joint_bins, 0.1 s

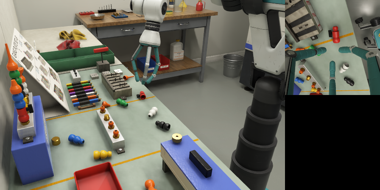R joints 60 102 -71 133 -97 60 92, 339 -344 91, 27 11 -96, -52 85 -5, 36, tips 0 -24 200, 21 12 200, -21 12 200. Torso joints 394. Base. Camera 796 452 510, -44 -77 -47, -87 50 -1

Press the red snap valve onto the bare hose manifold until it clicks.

126 131 123 129 123 116 125 53 128 128 128 128 128 128 128 128 128 128 128 128 128
